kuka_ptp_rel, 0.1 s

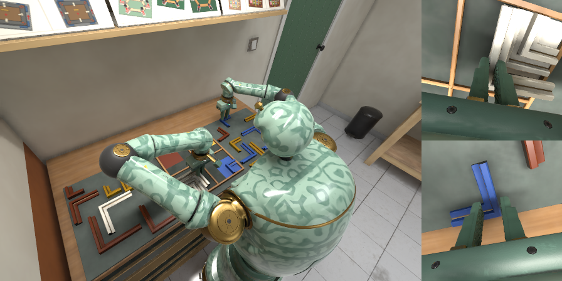R joints 108 32 -100 67 -115 103 3, 625 -244 58, -1 1 -100, 1 100 1, 24. L joints -52 145 68 133 126 -85 -60, 362 122 78, 0 0 -100, -5 100 0, 9. Torso joints 244. Base. Camera -29 414 773, 53 -46 -71, -60 -80 7

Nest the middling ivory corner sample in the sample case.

R: PTP_REL {A1 -0.06, A2 0.11, A3 0.10, A4 0.13, A5 -0.02, A6 -0.19, A7 -0.01}
L: PTP_REL {A1 -0.08, A2 0.02, A3 0.04, A4 0.04, A5 -0.07, A6 0.04, A7 -0.26}
L: GRIP(0.3)
